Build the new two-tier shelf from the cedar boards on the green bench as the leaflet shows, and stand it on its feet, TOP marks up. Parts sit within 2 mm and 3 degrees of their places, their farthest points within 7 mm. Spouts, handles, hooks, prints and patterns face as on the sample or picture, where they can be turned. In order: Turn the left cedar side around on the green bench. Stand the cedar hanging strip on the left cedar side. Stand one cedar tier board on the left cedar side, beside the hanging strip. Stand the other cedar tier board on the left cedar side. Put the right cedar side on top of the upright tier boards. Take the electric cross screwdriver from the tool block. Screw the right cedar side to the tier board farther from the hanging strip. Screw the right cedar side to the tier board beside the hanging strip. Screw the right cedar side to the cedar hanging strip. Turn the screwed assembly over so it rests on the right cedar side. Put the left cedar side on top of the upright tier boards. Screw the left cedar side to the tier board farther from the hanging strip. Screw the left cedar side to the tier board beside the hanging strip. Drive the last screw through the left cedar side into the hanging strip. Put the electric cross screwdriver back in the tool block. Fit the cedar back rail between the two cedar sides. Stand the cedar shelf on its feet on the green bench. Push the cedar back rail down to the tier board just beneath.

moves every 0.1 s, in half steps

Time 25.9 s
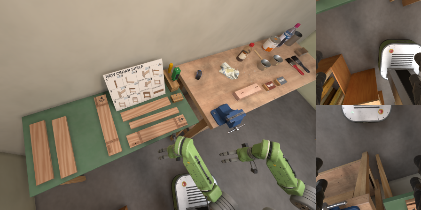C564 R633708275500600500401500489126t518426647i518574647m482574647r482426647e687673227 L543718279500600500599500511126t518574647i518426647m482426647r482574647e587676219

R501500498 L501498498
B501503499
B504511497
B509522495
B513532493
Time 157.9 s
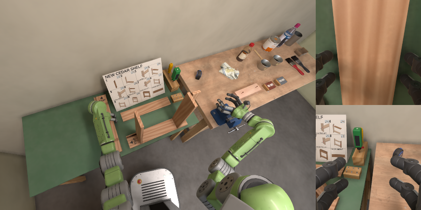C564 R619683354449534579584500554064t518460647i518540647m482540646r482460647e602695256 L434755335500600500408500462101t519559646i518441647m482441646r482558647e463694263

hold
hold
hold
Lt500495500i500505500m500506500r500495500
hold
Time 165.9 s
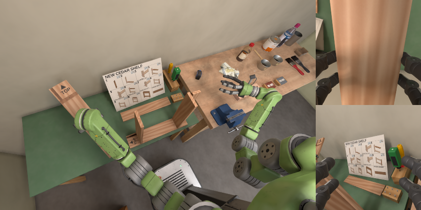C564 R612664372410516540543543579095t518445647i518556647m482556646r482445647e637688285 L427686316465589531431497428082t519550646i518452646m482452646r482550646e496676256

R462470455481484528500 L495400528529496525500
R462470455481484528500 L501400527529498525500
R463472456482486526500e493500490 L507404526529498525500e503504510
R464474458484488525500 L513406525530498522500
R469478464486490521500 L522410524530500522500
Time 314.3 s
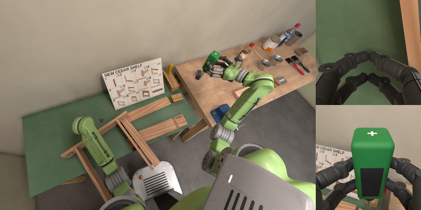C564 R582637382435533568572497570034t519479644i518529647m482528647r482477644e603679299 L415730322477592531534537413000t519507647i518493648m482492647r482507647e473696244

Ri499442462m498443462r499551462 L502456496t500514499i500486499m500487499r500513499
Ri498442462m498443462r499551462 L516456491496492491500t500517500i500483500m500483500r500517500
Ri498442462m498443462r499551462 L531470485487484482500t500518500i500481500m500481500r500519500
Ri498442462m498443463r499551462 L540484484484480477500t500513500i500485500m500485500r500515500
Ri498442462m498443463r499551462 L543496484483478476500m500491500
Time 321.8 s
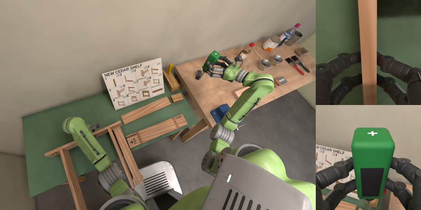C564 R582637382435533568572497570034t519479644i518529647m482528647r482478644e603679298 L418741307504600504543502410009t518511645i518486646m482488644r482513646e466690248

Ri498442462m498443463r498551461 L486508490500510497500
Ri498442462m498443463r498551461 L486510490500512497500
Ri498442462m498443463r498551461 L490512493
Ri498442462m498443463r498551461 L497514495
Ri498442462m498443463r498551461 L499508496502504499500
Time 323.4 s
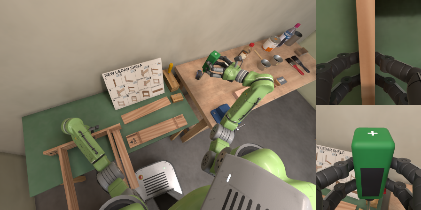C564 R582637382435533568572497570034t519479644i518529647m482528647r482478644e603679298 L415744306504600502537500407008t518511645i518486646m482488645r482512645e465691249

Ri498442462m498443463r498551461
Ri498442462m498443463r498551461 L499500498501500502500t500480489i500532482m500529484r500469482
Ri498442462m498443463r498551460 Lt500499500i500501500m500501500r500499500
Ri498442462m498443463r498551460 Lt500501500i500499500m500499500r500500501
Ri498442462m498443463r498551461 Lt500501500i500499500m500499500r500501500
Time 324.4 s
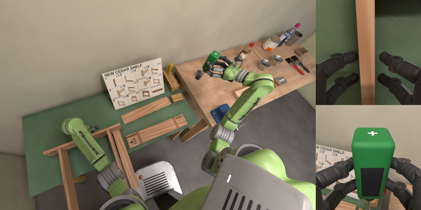C564 R582637382435533568572497570034t519479644i518529647m482528647r482478644e603679298 L415745306504600502537501407030t519523646i518477646m482478646r482522646e465691249

Ri498442462m498443463r498551461 Li500490500r500511500
Ri498442462m498443463r498551461 Lm500495500
Ri498442462m498443463r498551461 Lr500501500
Ri498442462m498443463r498551461
Ri498442462m498443463r498551460
Ri498442462m498443463r498551460
Ri498442462m498443463r498551461
Ri498442462m498443463r498551461 L500492497503500500500
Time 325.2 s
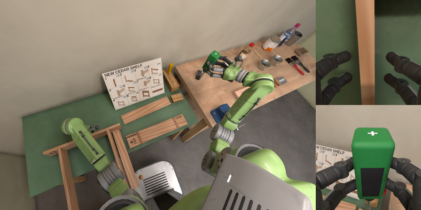C564 R582637382435533568572497570034t519479644i518529647m482528647r482478644e603679298 L415744306504600502537501407049t519532646i518467646m482467647r482533646e465691249

Ri498442462m498443463r498551460 L499478496504502499500
Ri498442462m498443463r498551460 L499456496
Ri498442462m498443463r498551460 L500436497
Ri498442462m498443463r498551460 L500430497
Ri498442462m498443463r498551460 L499434498
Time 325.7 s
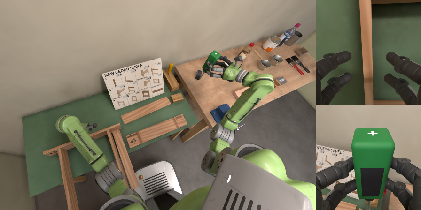C564 R582637382435533568572497570034t519479644i518529647m482528647r482478644e603679298 L415730306504600504537503407049t519532646i518467646m482467647r482533646e465686248

Ri498442462m498443463r498551460 L499454498
Ri498442462m498443463r498551460 L500478497
Ri498442462m498443463r498551460 L500496497
Ri498442462m498443463r498551460
Ri498442462m498443463r498551460
Ri498442462m498443463r498551460
Ri498442462m498443463r498551460
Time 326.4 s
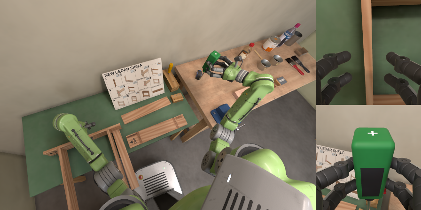C564 R582637382435533568572497570034t519479644i518529647m482528647r482478644e603679298 L415726306504600504537502407049t519532646i518467646m482467647r482533646e464683249

Ri498442462m498443463r498551460 B497494503
Ri498442462m498443463r498551460 B493483508
Ri498442462m498443463r498551460 B488471514
Ri498442462m498443463r498551460 B484461519
Ri498442462m498443463r498551460 B481452523
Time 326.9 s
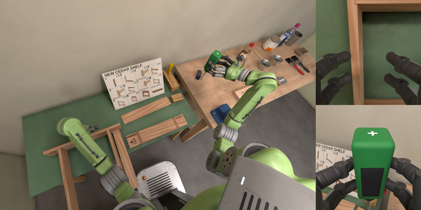C564 R586637383433533566569496572034t519479644i518529647m482528647r482478644e612679300 L422727301504600504540502408049t519532646i518467646m482467647r482533646e475683245

Ri498442462m498443463r498551460 B479446526
Ri498442462m498443463r498551460 B477443527
Ri498442462m498443463r498551460 B477442528
Ri498442462m498443463r498551460 B478444527
Ri498442462m498443463r498551460 B480449525
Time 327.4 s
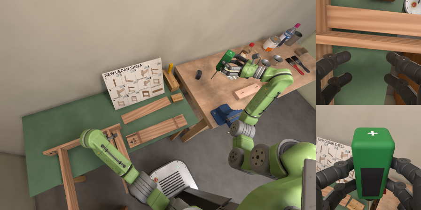C564 R604637386426533559561497579034t519479644i518529647m482528647r482478644e636679307 L449726288503600504549502413049t519532646i518467646m482467647r482533646e505683239

Ri498442462m498443463r498551460 B482457521
Ri498442462m498443463r498551460 B486466516
Ri498442462m498443463r498551460 B491477511
Ri498442462m498443463r498551460 B496489506
Ri498442462m498443463r498551460
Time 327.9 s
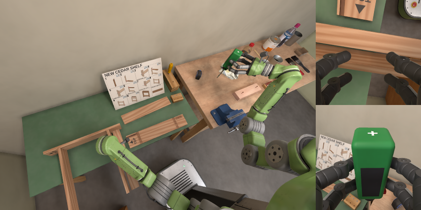C564 R613637389423532555557497582034t519479644i518529647m482528647r482478644e648679311 L463726283503600505554502416049t519532646i518467646m482467647r482533646e521683236

Ri498442462m498443463r498551460
Ri498442462m498443463r498551460
Ri498442462m498443463r498551460
Ri498442462m498443463r498551460
Ri498442462m498443463r498551460
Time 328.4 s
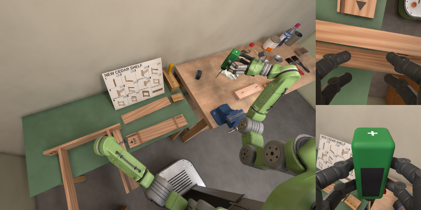C564 R611637389423533555557497582034t519479644i518529647m482528647r482478644e648679311 L462726282503600505554502416049t519532646i518467646m482467647r482533646e521683236

Ri498442462m498443463r498551460
Ri498442462m498443463r498551460
Ri498442462m498443463r498551460
Ri498442462m498443463r498551460 Lt500502500i500499500m500499500r500501500
Ri498442462m498443463r498551460 L501490497496502502500
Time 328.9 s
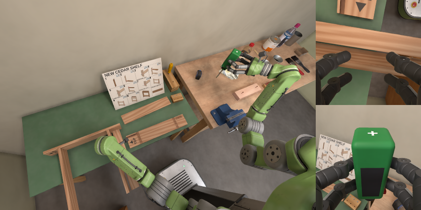C564 R611637389423533555557497582034t519479644i518529647m482528647r482478644e648679311 L462726282503600504554502416050t519533646i518467646m482467647r482533646e521683236

Ri498442462m498443463r498551460 L504476500494504505500t500501500
Ri498442462m498443463r498551460 L511478506487508510500
Ri498442462m498443463r498551460 L517492508478512514500
Ri498442462m498443463r498551460 L519504509475516518500
Ri498442462m498443463r498551460 L521508508475518518500
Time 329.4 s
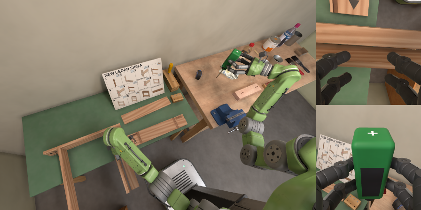C564 R612637389423533555557497582034t519479644i518529647m482528647r482478644e648679311 L465724284492599490546495411051t519534646i518466646m482466647r482534646e524682240

Ri498442462m498443463r498551460 L527508505474518516500e528502513
Ri498442462m498443463r498551460 L532508503473520517500e529500511
Ri498442462m498443463r498551460 L533510500474520516500
Ri498442462m498443463r498551460 L534514498474520514500
Ri498442462m498443463r498551460 L533512496474522514500
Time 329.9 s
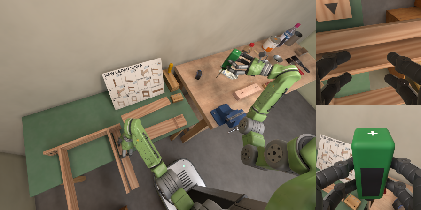C564 R612638389423533555557497582034t519479644i518529647m482528647r482478644e648679310 L471726285476593471533480408051t519534646i518466646m482466647r482534646e532685242

Ri498442462m498443463r498551460 L534514493473522512500
Ri498442462m498443463r498551460 L535516490475522512500
Ri498442462m498443463r498551460 L534514489475522512500
Ri498442462m498443463r498551460 L535516484475524512500
Ri498442462m498443463r498551460 L534516482475524512500
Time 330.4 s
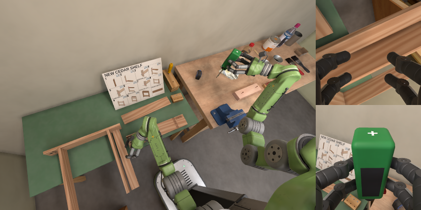C564 R612637389423533555557497582034t519479644i518529647m482528647r482478644e648679310 L480729283458580457517460410051t519534646i518466646m482466647r482534646e540690239

Ri498442462m498443463r498551460 L533518481474522510500
Ri498442462m498443463r498551460 L528518480474522510500
Ri498442462m498443463r498551460 L528520479474524510500
Ri498442462m498443463r498551460 L528520479474524510500
Ri498442462m498443463r498551460 L527520477474522510500
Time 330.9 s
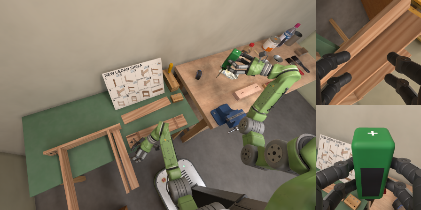C564 R612637389423533555557497582034t519479644i518529647m482528647r482478644e648679310 L488734278440563451503440420051t519534646i518466646m482466647r482534646e546695233

Ri498442462m498443463r498551460 L524520476474522510500
Ri498442462m498443463r498551460 L522522472474522510500
Ri498442462m498443463r498551460 L520522471474522510500
Ri498442462m498443463r498551460 L518524472474522510500
Ri498442462m498443463r498551460 L517524470474522510500
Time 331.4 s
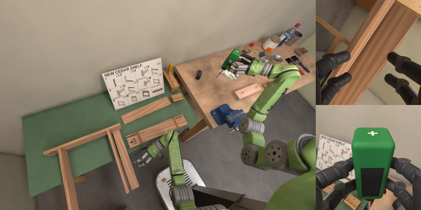C564 R612637389423533555557497582034t519479644i518529647m482528647r482478644e648679310 L494740271423542452494420440051t519534646i518466646m482466647r482534646e550700225

Ri498442462m498443463r498551460 L516524468474522510500
Ri498442462m498443463r498551460 L514526467474522510500
Ri498442462m498443463r498551460 L511528466474522510500
Ri498442462m498443463r498551460 L508526465472522511500
Ri498442462m498443463r498551460 L508526464472522511500
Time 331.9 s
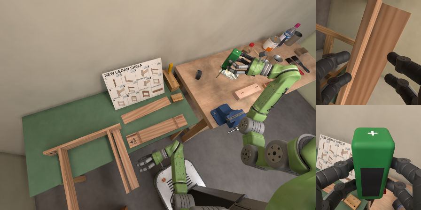C564 R612637389423533555557497582034t519479644i518529647m482528647r482478644e648679310 L498746263411523461492407463051t519534646i518466646m482466647r482534646e551702216

Ri498442462m498443463r498551460 L507528462474522510500
Ri498442462m498443463r498551460 L504530461474522510500
Ri498442462m498443463r498551460 L501530460472522511500
Ri498442462m498443463r498551460 L500528462476520511500
Ri498442462m498443463r498551460 L498524468480516509500
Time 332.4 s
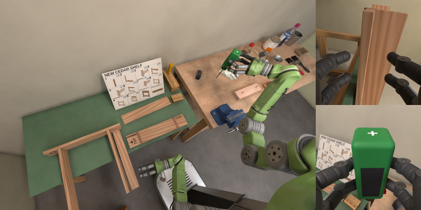C564 R612637389423533555557497582034t519479644i518529647m482528647r482478644e648679310 L499753254403506476497401489051t519534646i518466646m482466647r482534646e549704208

Ri498442462m498443463r498551460 L498518472484512507500
Ri498442462m498443463r498551460 L499514478489510505500
Ri498442462m498443463r498551460 L499508487493506503500
Ri498442462m498443463r498551460
Ri498442462m498443463r498551460
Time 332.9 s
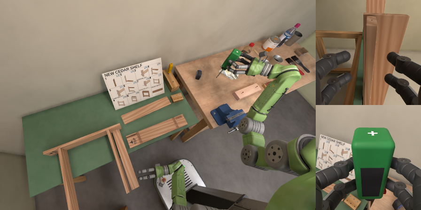C564 R612637389423533555557497582034t519479644i518529647m482528647r482478644e648679310 L498756250401499483501400499051t519534646i518466646m482466647r482534646e549705205

Ri498442462m498443463r498551460
Ri498442462m498443463r498551460
Ri498442462m498443463r498551460
Ri498442462m498443463r498551460
Ri498442462m498443463r498551460 L498502496
Ri498442462m498443463r498551460
Ri498442462m498443463r498551460
Ri498442462m498443463r498551460
Ri498442462m498443463r498551460
Ri498442462m498443463r498551460 L496498495t500496500i500504500m500504500r500496500
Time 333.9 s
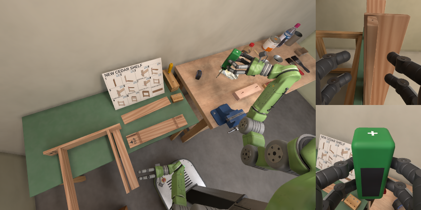C564 R612637389423533555557497582034t519479644i518529647m482528647r482478644e648679310 L498757250401499483501400499051t519534646i518466646m482466647r482534646e549705205

Ri498442462m498443463r498551460 L480496494499500498500t500495500i500505500m500505500r500495500
Ri498442463m498443464r498551460 L463496491m500505500
Ri498442463m498443464r498551460 L453494489t500495500i500504500m500505500r500495500
Ri498442462m498443463r498551460 L453494489t500495500i500505500m500505500r500495500
Ri498442462m498443463r498551460 L461496491499500498500t500494499i500509498m500510498r500491498
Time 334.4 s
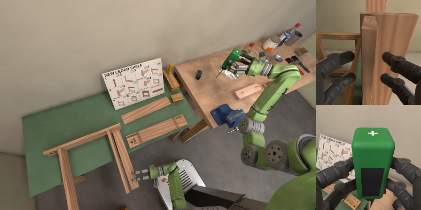C564 R612637389423533555557497582034t519479644i518529647m482528647r482478644e648679310 L488756248402500483500400499036t519526646i518473646m482474647r482526646e551704202

Ri498442462m498443463r498551460 L471496494t500500501i500500501m500501500r500500501
Ri498442462m498443463r498551460 L485498496t500501500i500500501m500499500r500500501
Ri498442462m498443463r498551460 Lt500501501m500497501r500502501
Ri498442462m498443463r498551460
Ri498442462m498443463r498551460 Lt500499500
Ri498442462m498443463r498551460 Lt500496500i500505500m500504500r500496500
Ri498442462m498443463r498551460 Lt500494500i500506500m500505500r500495500
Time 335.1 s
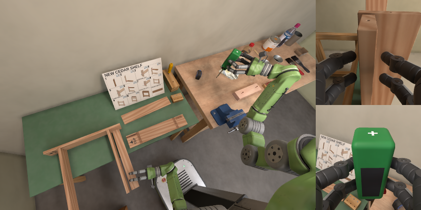C564 R612637389423533555557497582034t519479644i518529647m482528647r482478644e648679310 L485755248401501483499400500033t519524647i518475647m482475647r482525647e552703201

Ri498442462m498443463r498551460 Li500506500m500505500r500495500
Ri498442462m498443463r498551460 Lt500494500i500506500m500505500r500495500
Ri498442462m498443463r498551460 Lt500494500i500506500m500505500r500495500
Ri498442462m498443463r498551460 Lt500494500i500506500m500505500r500495500
Ri498442462m498443463r498551460 Lt500494500i500501500m500505500r500495500
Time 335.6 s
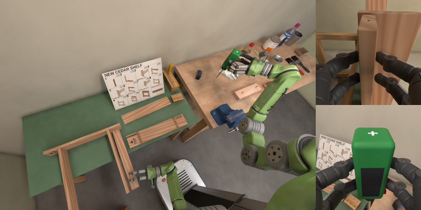C564 R612637389423533555557497582034t519479644i518529647m482528647r482478644e648679310 L485755248401501483499400500017t519516647i518483647m482482647r482518647e552703201

Ri498442462m498443463r498551460 Lt500494500i500500499m500505500r500495500
Ri498442462m498443463r498551460 Lt500499500m500501500r500495500
Ri498442462m498443463r498551460 Lr500495500
Ri498442462m498443463r498551460 Lt500496498i500504499m500505498r500497499
Ri498442462m498443463r498551460 Lt500480491i500525489m500527487r500477488
Ri498442462m498443463r498551460 Lt500468481i500542474m500543472r500460472
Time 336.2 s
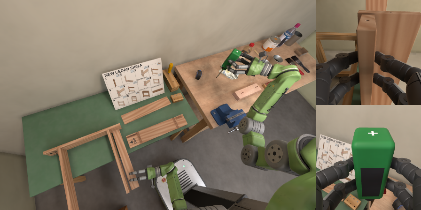C564 R612637389423533555557497582034t519479644i518529647m482528647r482478644e648679310 L485755248401501483499400500011t519511647i518484646m482484647r482512647e552703201

Ri498442462m498443463r498551460 Lt500463474i500549463m500550461r500453461
Ri498442462m498443463r498551460 Lr500454462
Ri498442462m498443463r498551460 Lr500455463
Ri498442462m498443463r498551460 Lt500465475
Ri498442462m498443463r498551460
Ri498442463m498443464r498551460
Ri498442463m498443464r498551460
Ri498442462m498443463r498551460 L501496497500500500500
Ri498442462m498443463r498551460 L499484498497500499500
Ri498442462m498443463r498551459 L500470500492500497500
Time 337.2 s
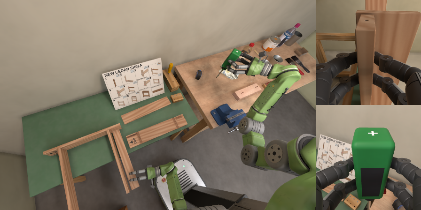C564 R612637389423533555557497582034t519479644i518529647m482528647r482478644e648679310 L485755248402501483499400501009t519509646i518485646m482485646r482510646e552703201

Ri498442463m498443464r498551460 L499452503487500495500
Ri498442462m498443463r498551460 L496436506481500493500
Ri498442462m498443463r498551460 L495426509479500492500
Ri498442462m498443463r498551460 L492420512478500490500
Ri498442462m498443463r498551460 L490418518476500491500
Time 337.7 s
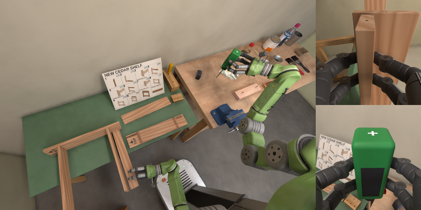C564 R612637389423533555557497582034t519479644i518529647m482528647r482478643e648679310 L484738250402507482490402518009t519509646i518485646m482485646r482510645e553697194

Ri498442462m498443463r498551460 L489420520476500491500
Ri498442462m498443463r498551460 L488422523476500491500
Ri498442462m498443463r498551460 L487424528476502491500t500465476i500548463r500456465
Ri498442462m498443463r498551460 L486426531476502491500e501494517
Ri498442462m498443463r498551460e500500500 L485428533476500491500e501506526
